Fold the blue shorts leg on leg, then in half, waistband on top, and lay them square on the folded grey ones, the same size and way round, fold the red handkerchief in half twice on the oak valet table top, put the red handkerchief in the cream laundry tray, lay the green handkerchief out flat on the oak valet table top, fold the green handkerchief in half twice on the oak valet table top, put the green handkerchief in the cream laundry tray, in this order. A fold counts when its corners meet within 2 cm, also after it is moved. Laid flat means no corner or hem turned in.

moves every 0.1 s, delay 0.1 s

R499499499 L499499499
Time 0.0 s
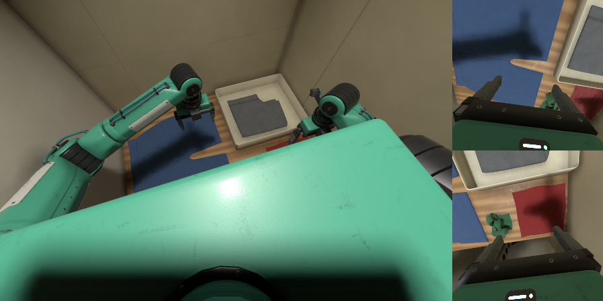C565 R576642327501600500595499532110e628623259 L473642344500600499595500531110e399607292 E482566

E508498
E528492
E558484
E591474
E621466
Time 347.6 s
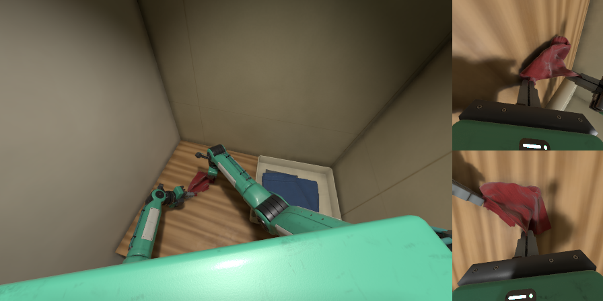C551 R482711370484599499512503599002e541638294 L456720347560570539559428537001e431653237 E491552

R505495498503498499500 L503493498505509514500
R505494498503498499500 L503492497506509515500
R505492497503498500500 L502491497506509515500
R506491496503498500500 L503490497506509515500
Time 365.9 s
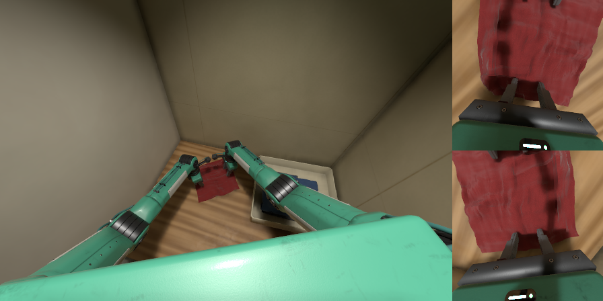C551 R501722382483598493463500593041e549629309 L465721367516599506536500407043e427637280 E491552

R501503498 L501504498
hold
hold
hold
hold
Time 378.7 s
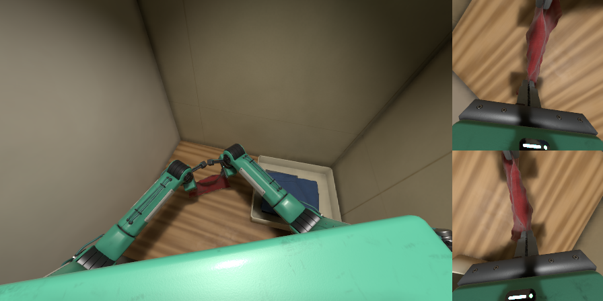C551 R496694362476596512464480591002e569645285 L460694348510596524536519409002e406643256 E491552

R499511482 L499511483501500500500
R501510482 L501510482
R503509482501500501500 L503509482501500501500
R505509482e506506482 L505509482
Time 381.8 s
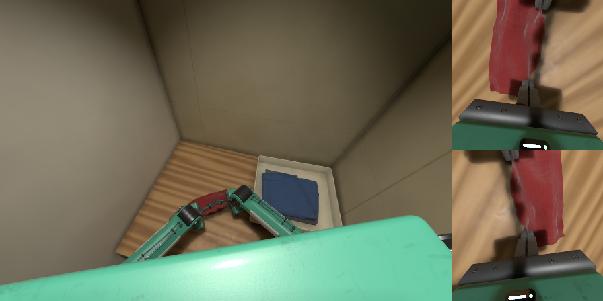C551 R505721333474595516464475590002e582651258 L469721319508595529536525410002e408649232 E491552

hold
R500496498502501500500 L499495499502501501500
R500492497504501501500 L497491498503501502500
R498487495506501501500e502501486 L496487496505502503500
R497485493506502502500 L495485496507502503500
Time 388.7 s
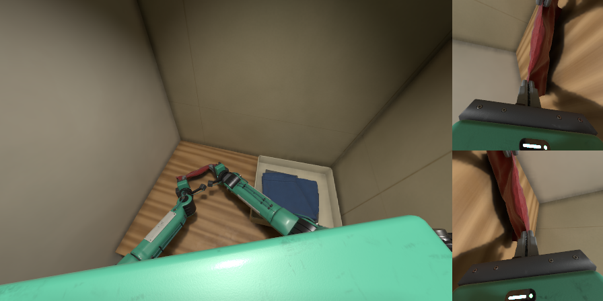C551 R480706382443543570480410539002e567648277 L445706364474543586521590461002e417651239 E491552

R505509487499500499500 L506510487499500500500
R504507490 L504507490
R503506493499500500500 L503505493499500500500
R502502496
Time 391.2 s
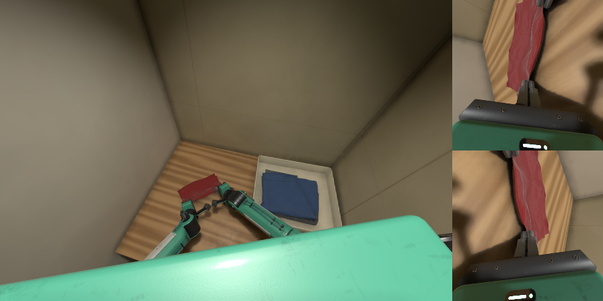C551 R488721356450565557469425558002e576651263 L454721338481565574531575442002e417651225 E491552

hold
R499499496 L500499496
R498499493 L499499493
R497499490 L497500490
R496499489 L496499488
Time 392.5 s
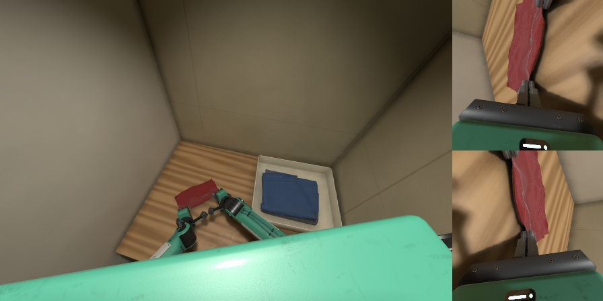C551 R485721347450565557469425558002e573653254 L450721329481565574531575442002e413650217 E491552

hold
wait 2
L500497501500500500512
L499494502500500500524
L498492504
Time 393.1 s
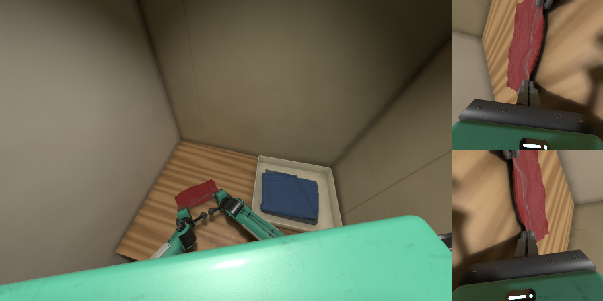C551 R485721347450565557469425558002e573653254 L450720329482565574532575442012e412650217 E491552

L497492504500500500507
L498494503
L499496501
L500497500
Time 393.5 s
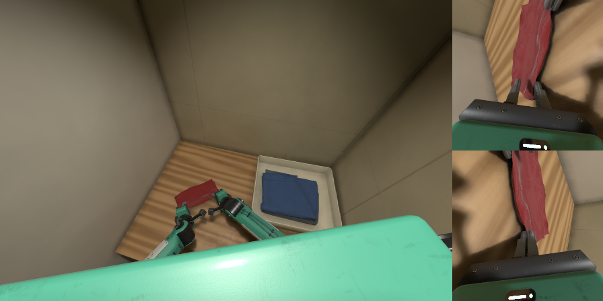C551 R485721347450565557469425558002e573653254 L449718331482565574532575442030e411650218 E491552

L500498500
hold
L500499498
L501493493
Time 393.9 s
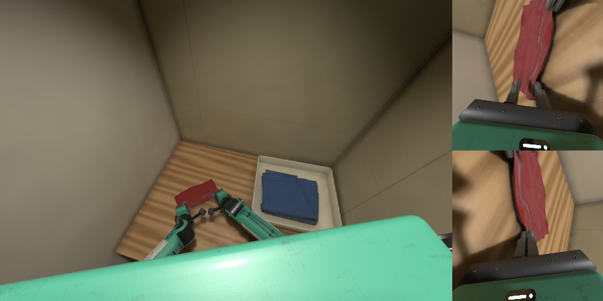C551 R485721347450565557469425558002e573653254 L449717331482565574532575442030e411649218 E491552

L502486488499500500500
L502482490496500498500e487496497
L501482495492501496505
L500483503489501494500
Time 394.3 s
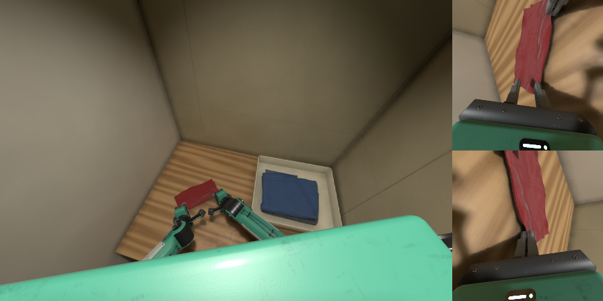C551 R485721347450565557469425558002e573653254 L450712328483568571533572439030e408648216 E491552

L499485507487501493509
L499486510486500492500
L500489511486500492500
L502492513486501492500
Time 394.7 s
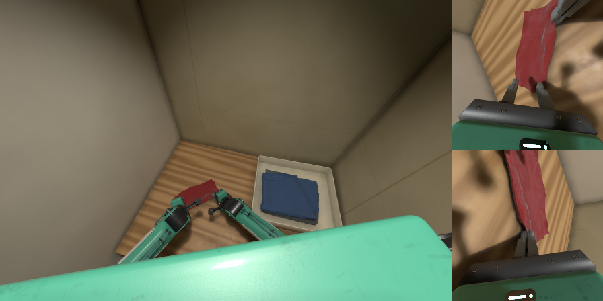C551 R485721347450565557469425558002e574653254 L449705331492583555540553425039e401646226 E491552

L503494515486501492500
L507497520486501492500
L511500526487500491500
L513500531488500491500
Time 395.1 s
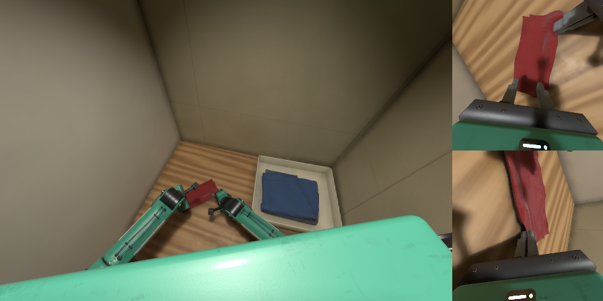C551 R485721347450565557469425558002e574653254 L451704338502592540543535417039e401646236 E491552

L514500534489500492500
L515500535490501493500
L516500535490501493500
L516501534491500494500
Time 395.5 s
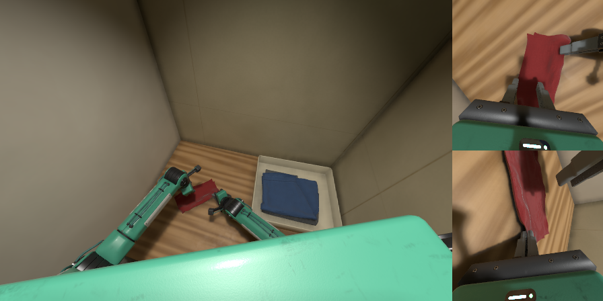C551 R485721347450565557469425558002e574653253 L457705355514596522546514412039e410644259 E491552

L518502533492500494500
L522506530495500496500
L527509525
L531513519500500500500
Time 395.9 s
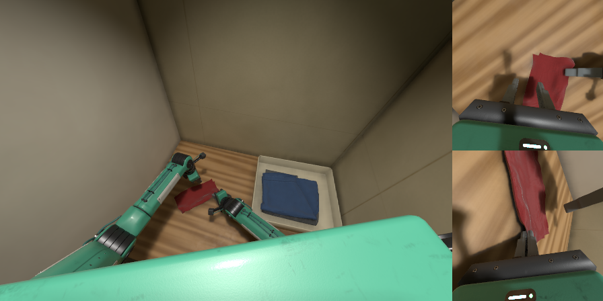C551 R485721346450565557469425558002e574653253 L467708368520597515546504411039e421640274 E491552

L532514515500500500500
L531514511
L528513508500500500500
L521510504
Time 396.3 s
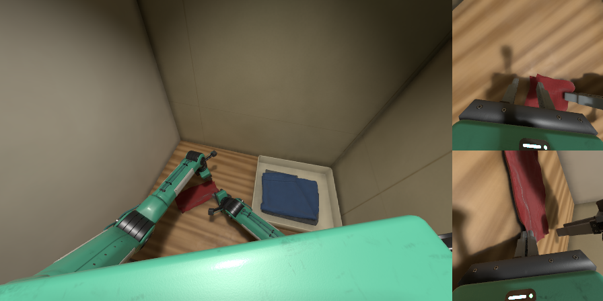C551 R485721346450565557469425558002e573653253 L478714373520597514546503411039e431637281 E491552

L515506503
L508503501
hold
L499499499
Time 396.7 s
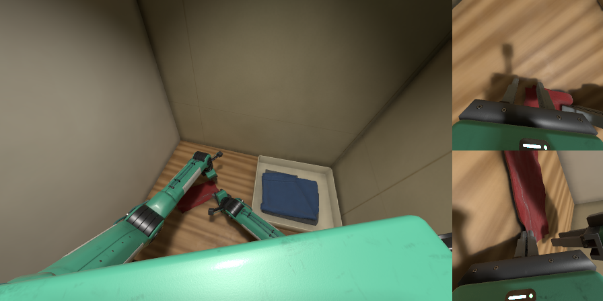C551 R485721346450565557469425558002e573653253 L483717374520597514546503411039e438635285 E491552

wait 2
L499501499
L498503500
L498504500
L498504500
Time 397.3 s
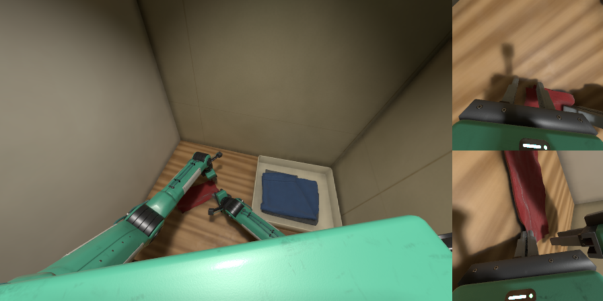C551 R485721346450565557469425558002e573653253 L483718374520597514546503411039e438635285 E491552

L499505500
L499505500
L499505499
L499504499
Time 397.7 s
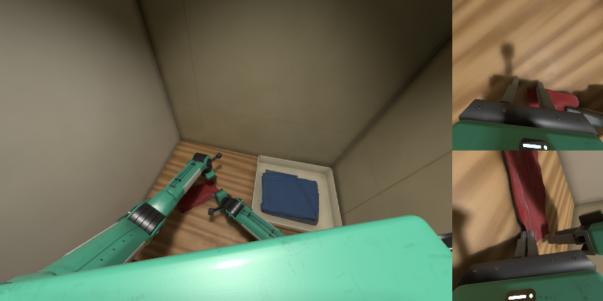C551 R485721346450565557469425558002e573653253 L482720375520597514546503411039e439634286 E491552

L500504498
L500504499
L499505498
L499505499
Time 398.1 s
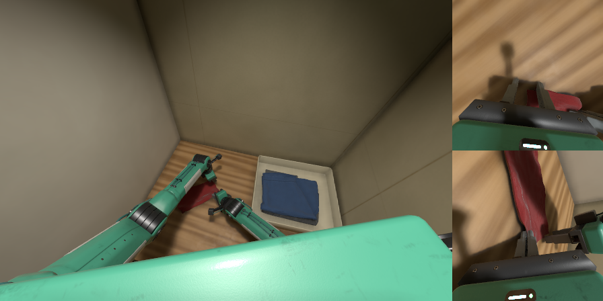C551 R485721346450565557469425558002e573653253 L482723375520597514546503411039e440633286 E491552

L500505498
L500499498
hold
hold
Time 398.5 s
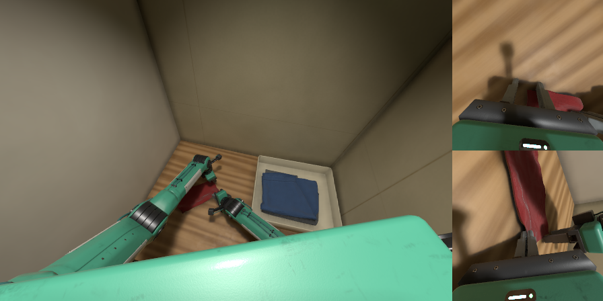C551 R485721347450565557469425558002e573653253 L482723375520597514546503411039e441633287 E491552

L499499499
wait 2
L500500499
hold
R500499498
R501499497
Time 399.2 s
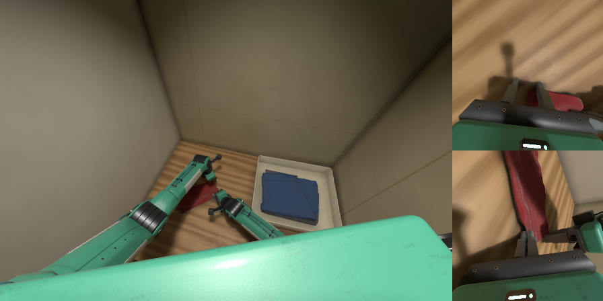C551 R485721346450565557469425558002e573653253 L482723375520597514546503411039e441633287 E491552

R502499496
R502499495
R502499494
R502500494
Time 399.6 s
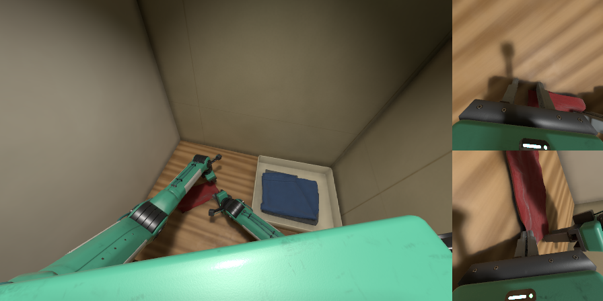C551 R485720345450565557469425558002e574653251 L482723375520597514546503411039e441633287 E491552

R502500495
R501500495
R501499495
R501499496
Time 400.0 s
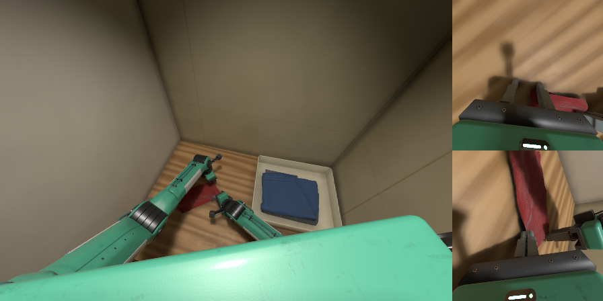C551 R486721344450565557469425558002e575653250 L482723375520597514546503411040e441633287 E491552

hold
R500499499
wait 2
R500498499500500500512
R499496501
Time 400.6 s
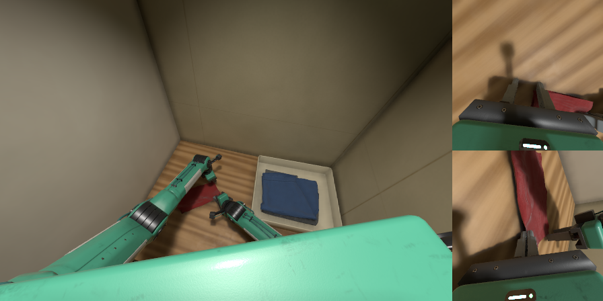C551 R486721343450565557469425558002e575653250 L482723375520597514546503411040e441633287 E491552

R498494503500500500523 L500501499
R497493504
R498493504500500500504
R498494503
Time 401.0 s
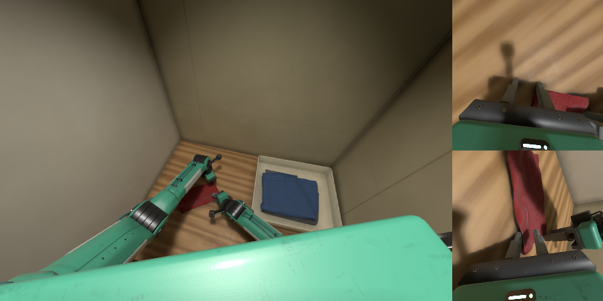C551 R486719344450565557469425558026e575653251 L482723375520597514546503411039e441633287 E491552

R499496502
hold
hold
hold
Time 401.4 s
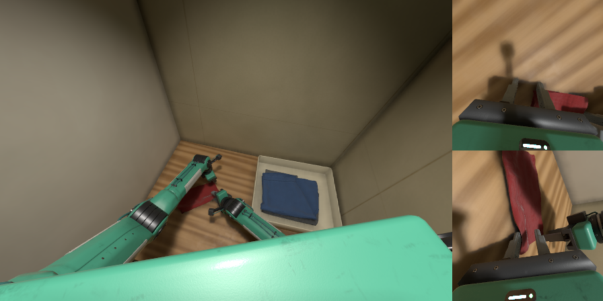C551 R485717345450565557470425558030e575653252 L482723375520597514546503411040e441633287 E491552

R500498499 L500500499
R503491496 L501494500
R506484494 L502487500500500499500
R506483491499501499500 L502480499499504499500
R503485491498501499500 L500477498498508499500
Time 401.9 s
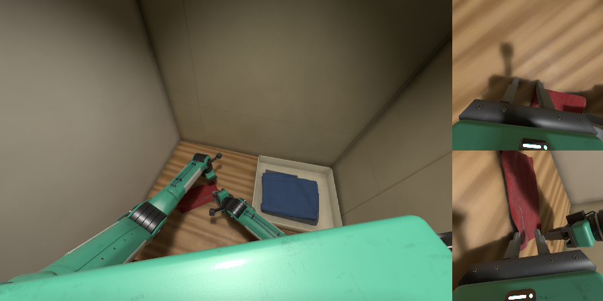C551 R487713343450565557469425559030e578653250 L483720375521597513546502411039e440633286 E491552

R501490490497502499500 L497477497496512498500
R500494491496502499505 L494478495495514497500
R499496491496502499500 L492480494495515497500
R499496491496503498505 L490482493495515498510
